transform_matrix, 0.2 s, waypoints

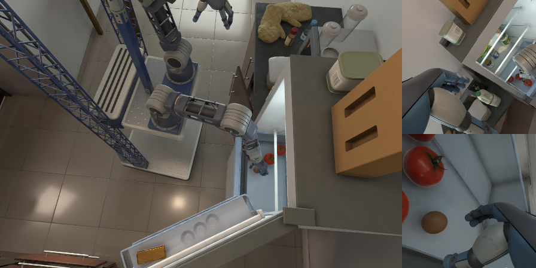R 732 -256 91, -14 -30 -94, 97 -21 -7, 62, tips 12 2 104, 20 77 105, 5 77 105, -8 34 55. L 390 -35 857, 0 0 -100, -100 0 0, 81, tips 13 10 103, 18 -89 104, 3 -89 105, -11 -90 102. Camera 487 -585 1413, -8 33 -94, 97 23 0
right matrix: 0.180 0.974 -0.138 0.732 0.929 -0.214 -0.300 -0.256 -0.322 -0.074 -0.944 0.091; gripper: 0.062; thumb: 0.012 0.002 0.104; index: 0.020 0.077 0.105; middle: 0.005 0.077 0.105; ring: -0.008 0.034 0.055
left matrix: -0.001 -1.000 -0.002 0.390 -1.000 0.001 0.000 -0.035 0.000 0.002 -1.000 0.857; gripper: 0.081; thumb: 0.013 0.010 0.103; index: 0.018 -0.089 0.104; middle: 0.003 -0.089 0.105; ring: -0.011 -0.090 0.102

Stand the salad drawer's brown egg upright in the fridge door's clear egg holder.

right matrix: 0.179 0.974 -0.140 0.733 0.926 -0.215 -0.309 -0.254 -0.331 -0.075 -0.941 0.087; thumb: 0.012 0.002 0.105; middle: 0.005 0.077 0.106
left matrix: 0.000 -1.000 -0.001 0.389 -1.000 0.000 0.000 -0.035 0.000 0.001 -1.000 0.857
